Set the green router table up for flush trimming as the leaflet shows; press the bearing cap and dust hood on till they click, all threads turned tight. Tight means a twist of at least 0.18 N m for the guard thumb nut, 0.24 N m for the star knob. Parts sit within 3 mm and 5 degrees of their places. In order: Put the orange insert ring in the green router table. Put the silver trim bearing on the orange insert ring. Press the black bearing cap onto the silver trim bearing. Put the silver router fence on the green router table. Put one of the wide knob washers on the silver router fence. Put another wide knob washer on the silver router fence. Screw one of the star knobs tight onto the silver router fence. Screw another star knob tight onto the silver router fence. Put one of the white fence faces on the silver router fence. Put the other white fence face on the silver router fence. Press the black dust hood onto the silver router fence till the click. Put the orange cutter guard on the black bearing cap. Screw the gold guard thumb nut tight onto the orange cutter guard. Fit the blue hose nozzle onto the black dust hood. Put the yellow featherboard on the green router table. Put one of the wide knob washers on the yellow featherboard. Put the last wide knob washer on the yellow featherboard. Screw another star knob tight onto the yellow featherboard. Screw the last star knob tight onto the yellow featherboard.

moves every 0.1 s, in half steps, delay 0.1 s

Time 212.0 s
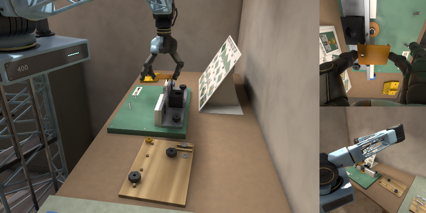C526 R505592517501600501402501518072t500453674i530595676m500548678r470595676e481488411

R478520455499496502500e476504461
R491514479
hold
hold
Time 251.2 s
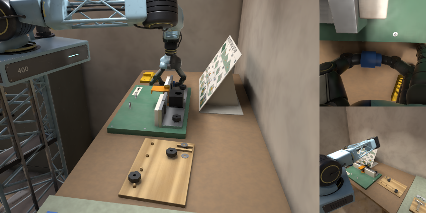C526 R514627576499600500402499518034t500468658i530608669m500525660r470608670e501518468

R501488498
R500482500i500494503
R499472502
R496460502500502500500i500496502e498476496
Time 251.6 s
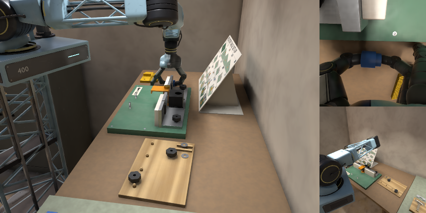C526 R515625575500600500402500519034t500468658i530602673m500525660r470608670e501516468

R483454510500518500500i500496502e498474503
R462460522500542500500e498476516
R446470530500560500500e499478526
R442480530499568502500e498478530
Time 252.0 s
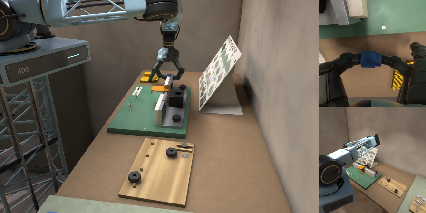C526 R511617578500600500406500533034t500468658i530597676m500525660r470608670e500511468

R444488526499570502500e498482530
R446492523500570500500e498486523
R448494517502572501500e498486520
R450494511500570503500e498488513
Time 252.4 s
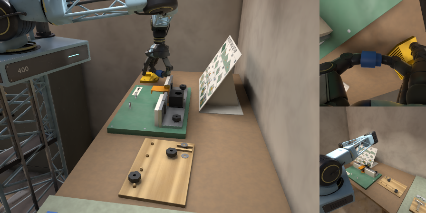C526 R499614583501600500434501575034t500468658i530597676m500525660r470608670e500506474

R454496506500570503500e497486510
R457498501500570500500e497484508
R459496495500570500500e498484503
R461496492500570503500e497484500
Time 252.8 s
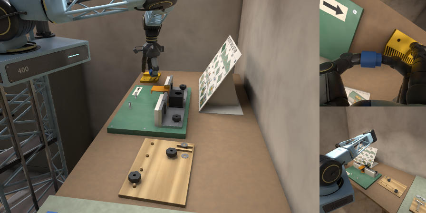C526 R489613585501600500480500598034t500468658i530597676m500525660r470608670e499503477

R465500487500570503500e497482498
R468500482502570501500e497484490
R469498478500570500500e498486486
R472500470499570502500e497486483
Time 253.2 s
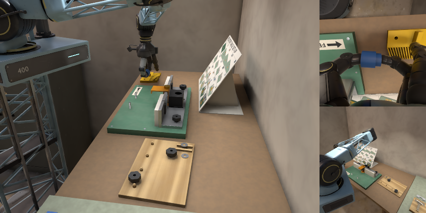C526 R482613582500600500532500595034t500468658i530597676m500525660r470608670e498499476

R475502467500570503500e497486480
R478502462500568503500e497484473
R480502456500568500500e497484470
R483504451500570500500e495482467
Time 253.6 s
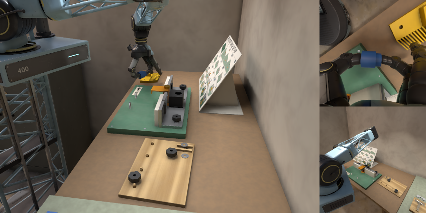C526 R476613575500600500574500567034t500468658i530597676m500525660r470608670e498496472

R486504448499570502500e495482459
R489506443499570502500e494488457
R491510437499570502500e493490451
R493514434500568500500e493492448
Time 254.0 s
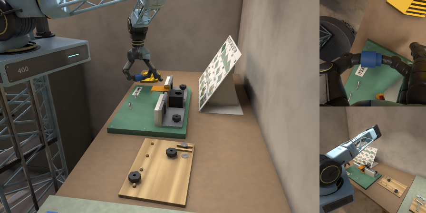C526 R474614565500600500598500521034t500468658i530597676m500525660r470608670e497492464

R496522443500556500500e495498455
R498532462500538500500e500512473
R498532479499520502500
hold
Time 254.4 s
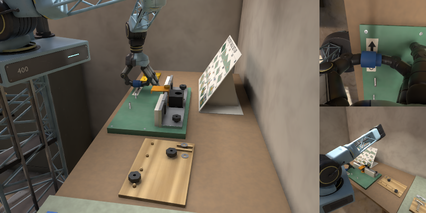C526 R473619553500600500598500480034t500468658i530597676m500525660r470608670e496492455

R499508494499502502500
hold
hold
R501506498499502504500t500503499i500498501m500497499
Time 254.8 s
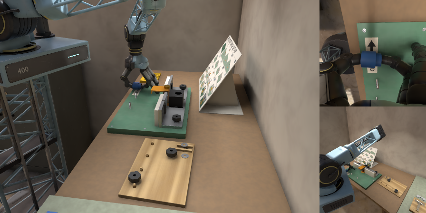C526 R473620552502600501597498477034t500468658i530599675m500525660r470608670e496492455

Rt500501500i500501500m500499500
Rt500499500i500501500m500501500
Ri500501500
Rt500498500i500499500m500502500
Rt500497500i500499500m500502500
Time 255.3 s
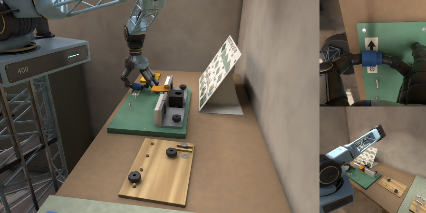C526 R473620552502600501597498477034t500468658i530600675m500525660r470608670e496492455

Rt500494500i500501499m500506500r500501499
Rt500492505i500511493m500510502r500508494
R500500497t500495503i500516490m500509503r500511492
R501494498t500498502i500516490r500510492
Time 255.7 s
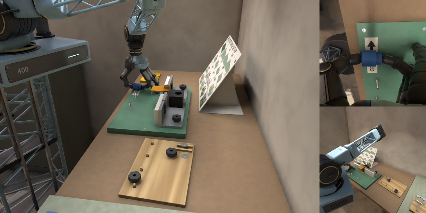C526 R473620552502600501597498477045t500463659i530602673m500531661r470607671e496493455

R500482500i500516488r500506495
R500474500i500511491r500505496
R500462500i500507494r500507494e492476494
R500454500496494499500r500507494e492470497
